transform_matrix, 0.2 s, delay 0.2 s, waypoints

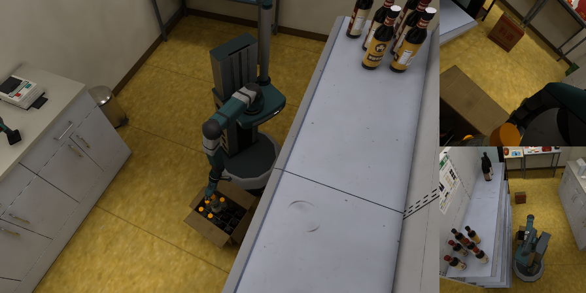R 239 -430 474, 0 -1 -100, 36 -93 0, 24, tips 16 28 124, 20 69 126, 4 65 125. Base. Camera 900 -599 2104, -49 21 -85, 53 84 -10
matrix: 0.934 0.356 0.000 0.239 0.356 -0.934 -0.005 -0.430 -0.002 0.005 -1.000 0.474; gripper: 0.024; thumb: 0.016 0.028 0.124; index: 0.020 0.069 0.126; middle: 0.004 0.065 0.125
base: 0.000 0.000 0.000

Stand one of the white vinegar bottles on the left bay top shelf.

matrix: 0.935 0.355 -0.002 0.239 0.355 -0.935 -0.002 -0.430 -0.003 0.001 -1.000 0.583; gripper: 0.010; thumb: 0.019 0.058 0.112; index: 0.020 0.046 0.117; middle: 0.005 0.057 0.121
